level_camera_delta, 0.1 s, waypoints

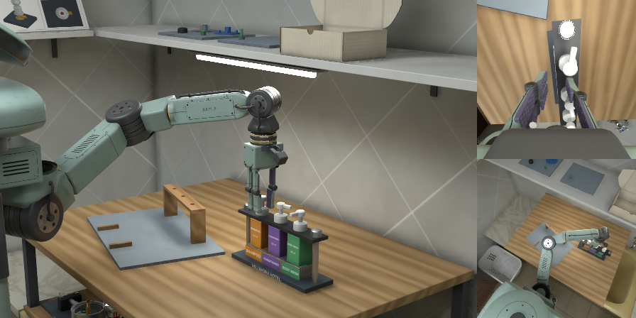R 58 532 1679, -1 100 0, 84 1 54, 33. Base. Camera 704, 0 24 97, 100 0 0

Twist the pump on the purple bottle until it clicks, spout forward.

R507500504500484500500 B500500500
